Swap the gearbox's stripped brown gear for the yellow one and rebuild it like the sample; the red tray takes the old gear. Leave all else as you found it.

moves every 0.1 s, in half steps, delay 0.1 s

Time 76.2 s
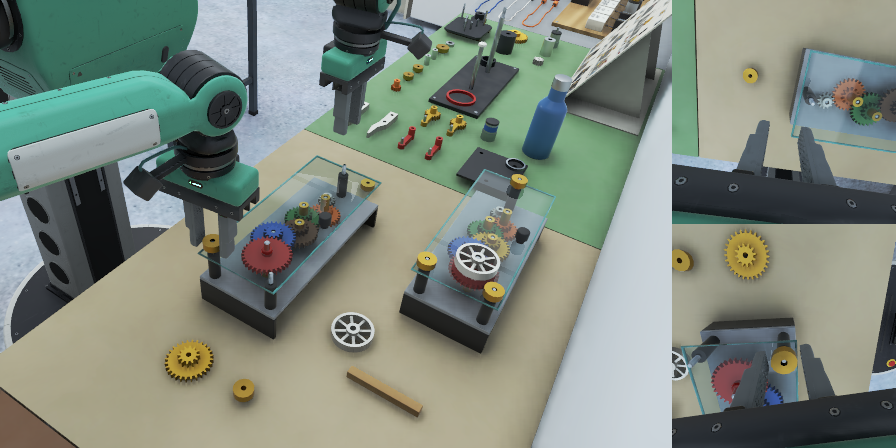C540 R470622383499600500413499550033e398566324 L512610441499600500448500415030e541561529

R498498501499610498500e497494500
R498498501498610501500
R498498501498610501500
R500498503500610500500
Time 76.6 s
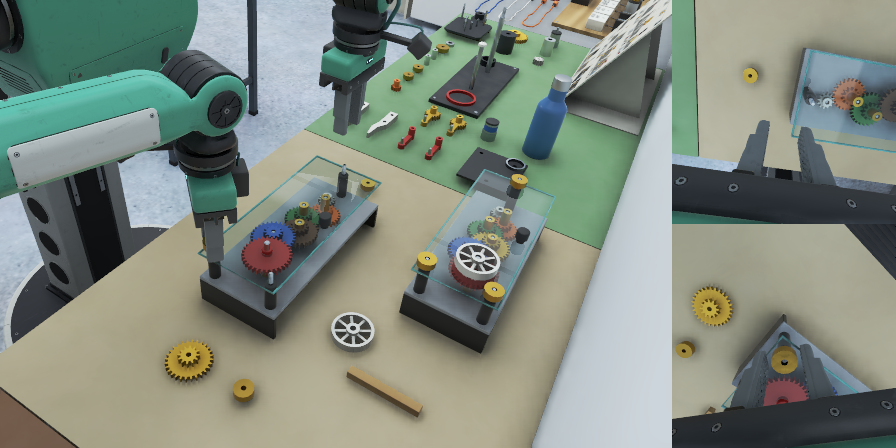C540 R470622383499600500479500598033e398565324 L512610441499600500448500415030e541561529

R498500501500610500500e501492502
R498498501498608501500
R498498501498608501500
R500498503497610500500
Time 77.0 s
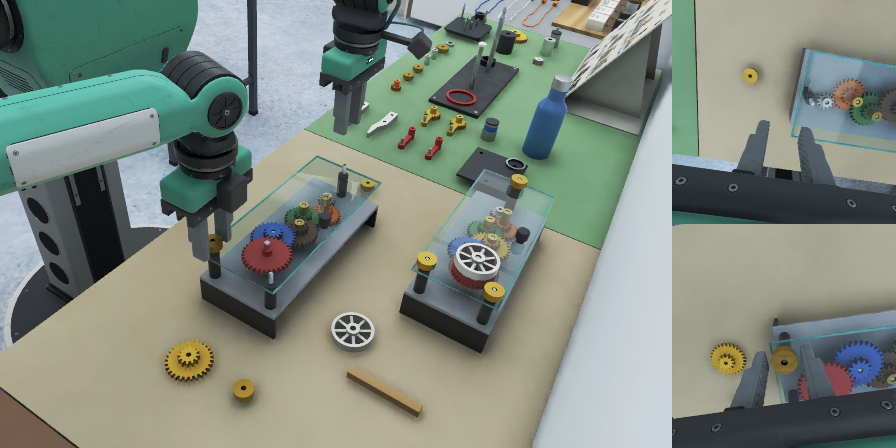C540 R470622383499600501566500575033e398564324 L512610441499600500448500415030e541561529

R498498501497610500500
R498498501500610500500e501494502
R498498501500610500500
R498498501500610500500
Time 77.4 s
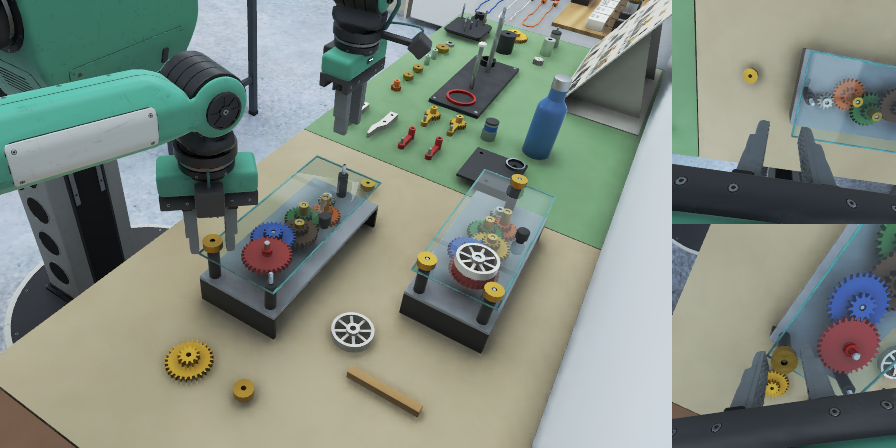C540 R470622383500600501599500512033e397563324 L512610441499600500448500415030e541561529

R500500503500608500500
R500498503498584501500
R498498501498540501500
R498498501500510500500
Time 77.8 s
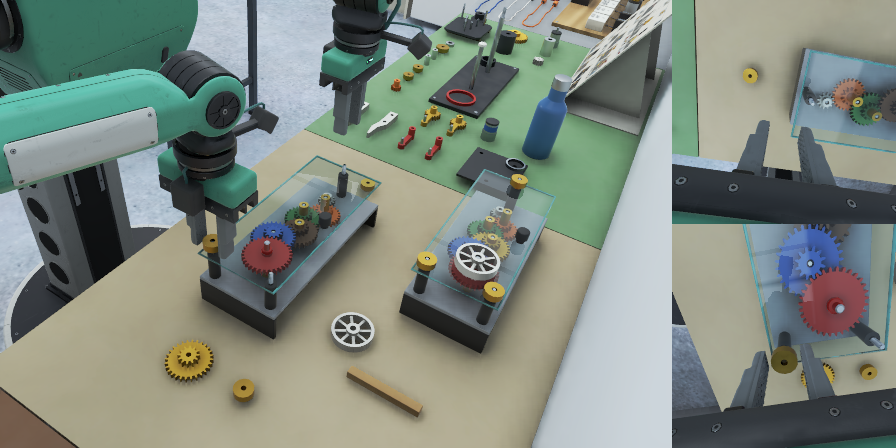C540 R470622383500600500585500447033e397563324 L512610441499600500448500415030e541561529

hold
R498498501500500500467
hold
hold
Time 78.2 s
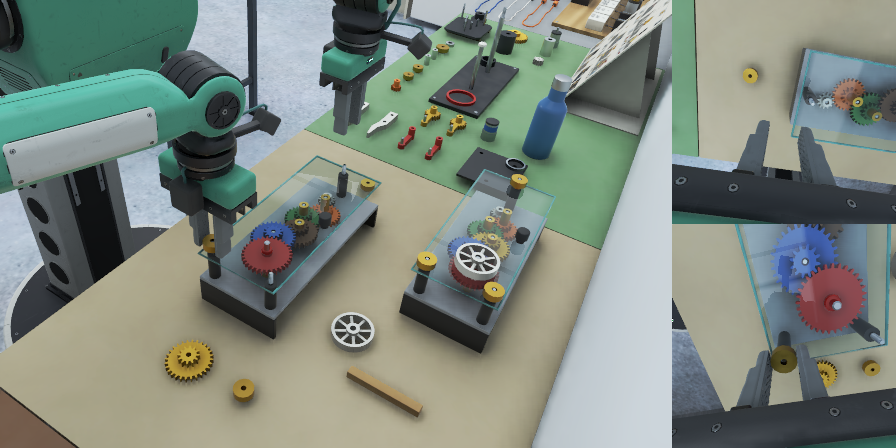C540 R470622383500600501584500445024e397563324 L512610441499600500448500415030e541561529

hold
R500498503500474500500e503494500
R500498503500432500500
R500498503500402500500
